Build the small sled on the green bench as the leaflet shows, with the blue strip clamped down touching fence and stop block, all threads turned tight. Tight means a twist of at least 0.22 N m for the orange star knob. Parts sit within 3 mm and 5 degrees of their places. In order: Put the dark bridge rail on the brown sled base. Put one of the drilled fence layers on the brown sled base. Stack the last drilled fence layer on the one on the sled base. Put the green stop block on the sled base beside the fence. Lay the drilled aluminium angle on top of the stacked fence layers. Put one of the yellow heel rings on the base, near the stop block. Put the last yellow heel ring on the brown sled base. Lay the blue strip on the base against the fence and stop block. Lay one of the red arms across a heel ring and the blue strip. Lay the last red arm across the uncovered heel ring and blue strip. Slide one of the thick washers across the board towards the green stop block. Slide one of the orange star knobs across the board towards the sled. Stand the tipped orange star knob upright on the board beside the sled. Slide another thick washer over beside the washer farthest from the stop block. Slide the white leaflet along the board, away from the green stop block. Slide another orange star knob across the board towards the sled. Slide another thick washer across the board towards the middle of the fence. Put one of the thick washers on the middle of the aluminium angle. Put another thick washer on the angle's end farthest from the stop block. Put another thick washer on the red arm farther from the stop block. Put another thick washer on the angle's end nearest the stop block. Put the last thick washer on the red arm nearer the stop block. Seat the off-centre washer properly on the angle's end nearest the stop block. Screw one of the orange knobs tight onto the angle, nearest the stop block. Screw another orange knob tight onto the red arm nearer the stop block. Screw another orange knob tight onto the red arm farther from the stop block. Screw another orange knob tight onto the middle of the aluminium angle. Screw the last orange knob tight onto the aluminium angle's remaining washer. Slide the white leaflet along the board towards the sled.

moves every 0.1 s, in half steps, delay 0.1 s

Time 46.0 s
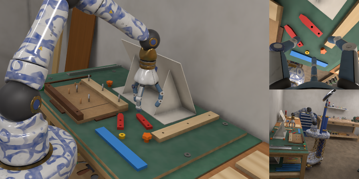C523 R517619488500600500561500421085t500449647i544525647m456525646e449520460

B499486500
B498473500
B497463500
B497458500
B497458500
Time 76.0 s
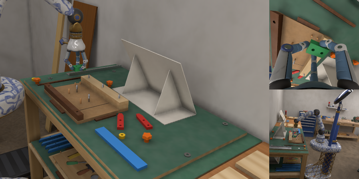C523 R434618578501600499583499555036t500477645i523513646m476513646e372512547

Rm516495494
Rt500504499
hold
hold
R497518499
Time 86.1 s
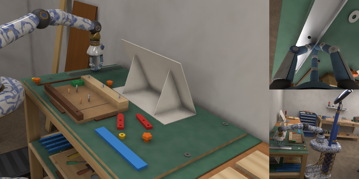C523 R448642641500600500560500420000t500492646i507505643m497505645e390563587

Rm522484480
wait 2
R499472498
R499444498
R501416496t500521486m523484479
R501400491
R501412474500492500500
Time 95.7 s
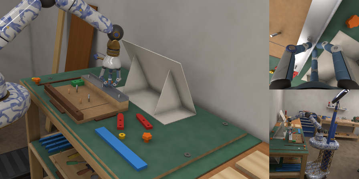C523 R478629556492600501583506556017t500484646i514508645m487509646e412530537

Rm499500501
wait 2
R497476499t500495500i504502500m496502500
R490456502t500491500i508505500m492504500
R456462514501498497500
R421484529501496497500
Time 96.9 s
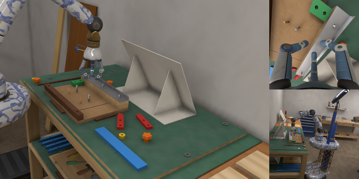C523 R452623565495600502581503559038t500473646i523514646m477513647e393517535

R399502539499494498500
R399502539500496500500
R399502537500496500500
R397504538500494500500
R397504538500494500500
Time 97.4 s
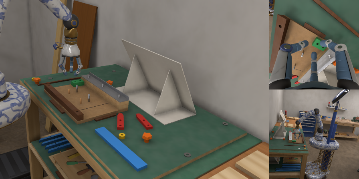C523 R428624574497600501578502562038t500473646i523514646m477513647e379510532

R397502538500496500500
R399502537500496500500
R399502537500494500500
R399502539500494500500
R401502538500496500500
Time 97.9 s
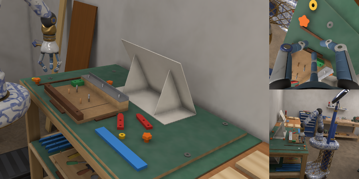C523 R397625585499600500575501566038t500473646i523514646m477513647e369508530

R404502535500496500500
R425502527502496499500
R449502519
R476500509500498500500
hold
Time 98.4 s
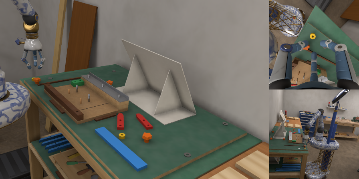C523 R375626593501600501573499569038t500473646i523514646m477513647e363508533

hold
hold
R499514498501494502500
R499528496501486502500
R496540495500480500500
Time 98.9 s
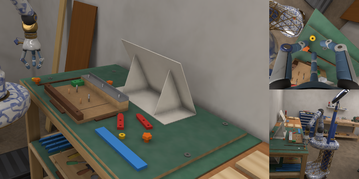C523 R374627593500600500571500570038t500473646i523514646m477513647e362509533

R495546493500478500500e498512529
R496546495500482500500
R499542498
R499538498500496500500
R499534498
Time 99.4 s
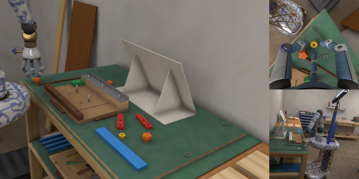C523 R373638592500600500560500580038t500473646i523514646m477513647e363512541

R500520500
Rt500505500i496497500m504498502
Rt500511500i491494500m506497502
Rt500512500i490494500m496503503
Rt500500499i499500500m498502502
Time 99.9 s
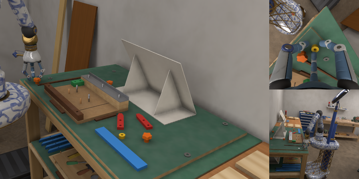C523 R374641592501600500559499581031t500478647i521512647m479512644e363513544

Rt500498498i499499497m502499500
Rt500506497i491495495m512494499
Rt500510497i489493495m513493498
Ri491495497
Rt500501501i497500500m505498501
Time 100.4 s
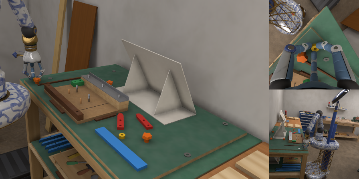C523 R374642592501600500559499581015t500487644i513506644m483509643e363514544

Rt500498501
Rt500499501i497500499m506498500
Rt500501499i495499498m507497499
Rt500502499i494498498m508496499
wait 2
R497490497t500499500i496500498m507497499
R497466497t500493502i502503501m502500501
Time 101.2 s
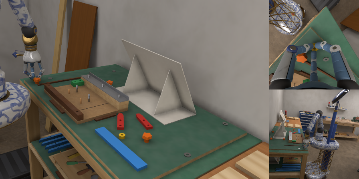C523 R374641592501600501559499581013t500489643i512505644m482509643e363513544

R499436498t500486503i510508503m494505502
R502422499t500486503i513509504m491506503
R507438502i511506502
R513464506i506503501
R510486505
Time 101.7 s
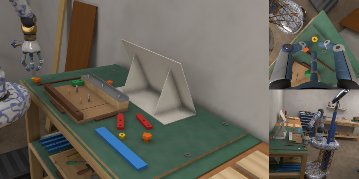C523 R374627592500600501559499581034t500475647i521512647m478512646e362508533

R504496501t500499500
hold
hold
hold
R496522499
R493546498
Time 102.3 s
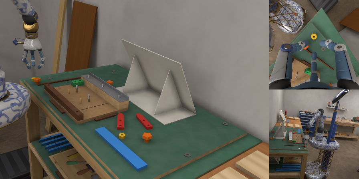C523 R375626592500600500559500581038t500473647i523513647m477513647e363508532

R491560499
R493562498
R496554499
R500544500
R499524498
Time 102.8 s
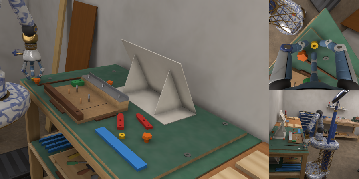C523 R374641592500600500559500581038t500473647i523513647m477513647e363513542

R499508498
hold
Rt500503500i497499500m503498500
Rt500509500i493496500m508496500
Rt500512500i489494500m511494500
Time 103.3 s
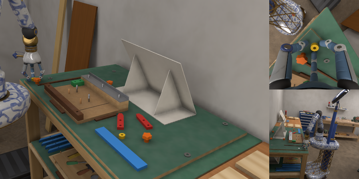C523 R374643592500600500559500581036t500474647i522513647m478513647e364514544

Rt500503499i496498499m504498499
Rt500506497i492495496m508495496
Rt500508496i489493494m511493494
Rt500509497i489493495m511494495
Ri489494495
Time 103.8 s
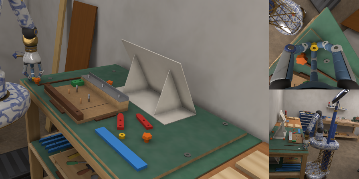C523 R374643592500600500559500581019t500483645i515509646m485508646e364514545

hold
hold
R500476500
R502450499
R513430489
R530426478
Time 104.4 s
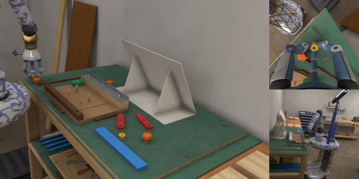C523 R374638592500600500559500581018t500483646i515509646m485508646e363512541

R554450461
R572480446
R582498440
R584504439
R584504437
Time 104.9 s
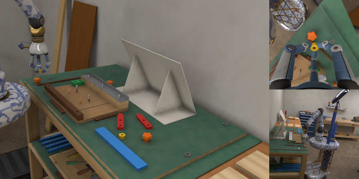C523 R389627581499600501559500581018t500483646i515509646m485508646e367507527

R584504437
R584504437
R582504440
R582504440
R582504440
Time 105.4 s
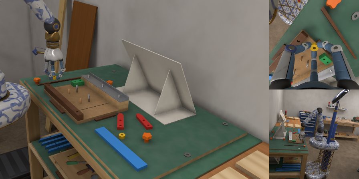C523 R411628565499600501559500581018t500483646i515509646m485508646e373506523

R581504441m510496496
R576504445
R559504457
R538502471
R518500485
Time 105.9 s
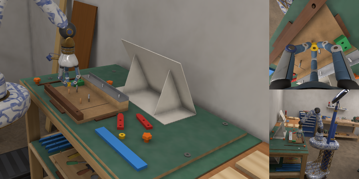C523 R431629551499600501559500581018t500483646i515509646m486508646e382508523

hold
hold
R501500502497500499500
hold
R500500500
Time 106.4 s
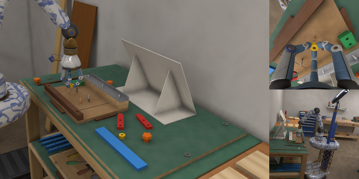C523 R434630549500600500559500581018t500483646i515509646m486508646e383509523

hold
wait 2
R498500501
R494504500
R492506501502502499500
R492506501
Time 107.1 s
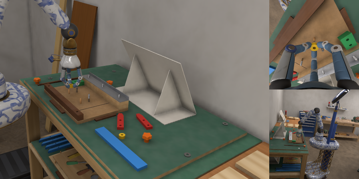C523 R433630549500600500559500581018t500483646i515509646m486508646e382509523

R491506499
R491508499
R492508501i489495495m511496495
R494508500
R497510499
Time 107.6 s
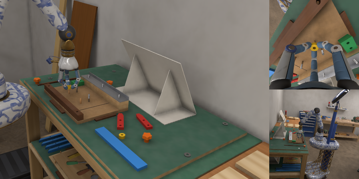C523 R431632549500600501560499580018t500483646i515509646m486509646e382508524

R500510500
R500510500e500504513
R500510500
R500510500
R500512500
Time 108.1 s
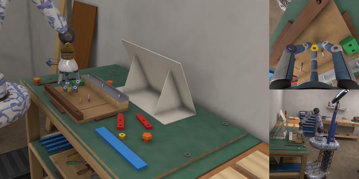C523 R431635549500600501560499580018t500484646i515509646m486509646e383509526

R500512500
R500510500
R500510500
R500510500
R500510500
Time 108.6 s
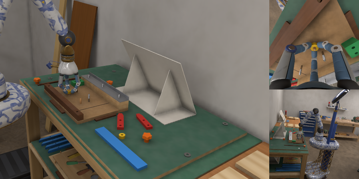C523 R431638549500600501560499580018t500484646i515509646m486509646e385511528

R500510500
R500508500
R500500500
hold
hold
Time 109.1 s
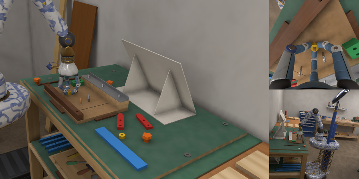C523 R431639549500600501560499580018t500484646i515509646m486509646e386511528

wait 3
Rt500505498i492497497m507497497
Rt500501499i498499499m502499499
Rt500499500i501500500m499500500
Rt500499500i501501500m499501500
Rt500498500i502501500m499501500
Rt500497500i502501500m498502500
Rt500493500i506503500m494504500
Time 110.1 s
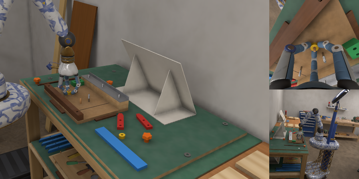C523 R431639549500600501560499580022t500481646i517510646m484510646e386511528

Rt500492500i507504500m492504500
Rt500492500i507504500m492504500
Rt500494501i506503501m497501501
Rt500496501i503501501
Rt500499501i499500500m501499500
